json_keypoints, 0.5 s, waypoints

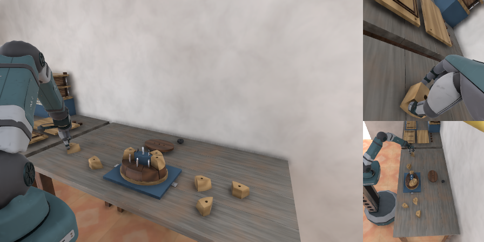R 530 442 39, 4 -9 -99, 65 76 -5, 24, tips 15 19 124, 15 72 126, 7 43 74. Base. Camera -93 -431 514, 88 33 -34, 36 -93 3
{"arm": {"points": [525.9, 453.2, 158.7, 516.1, 425.3, 40.3, 544.5, 458.5, 38.2], "thumb": [14.9, 18.8, 124.5], "index": [15.2, 72.1, 125.8], "middle": [6.5, 43.2, 73.9]}, "base": [0.0, 0.0, 0.000]}

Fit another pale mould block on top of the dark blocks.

{"arm": {"points": [525.9, 453.2, 158.4, 521.0, 430.9, 39.7, 539.5, 452.6, 38.3], "thumb": [14.9, 22.1, 123.9], "index": [15.2, 66.0, 124.6], "middle": [6.6, 43.3, 69.5]}, "base": [0.1, 0.0, 0.000]}
